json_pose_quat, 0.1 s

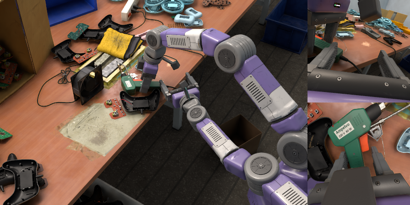R 424 -639 23, 23 -5 -97, -16 -99 2, 58. L 312 -613 47, 19 -98 -7, -98 -19 7, 94. Camera 561 485 1043, -11 -70 -70, -99 15 0
{"right": {"position": [0.424, -0.639, 0.023], "rotation": [0.017, 0.990, -0.081, 0.118], "gripper": 0.058}, "left": {"position": [0.312, -0.613, 0.047], "rotation": [0.453, 0.579, -0.447, 0.510], "gripper": 0.094}}

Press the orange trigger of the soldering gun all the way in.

{"right": {"position": [0.432, -0.640, 0.022], "rotation": [0.018, 0.989, -0.090, 0.118]}, "left": {"position": [0.312, -0.613, 0.042], "rotation": [0.454, 0.586, -0.444, 0.503]}}
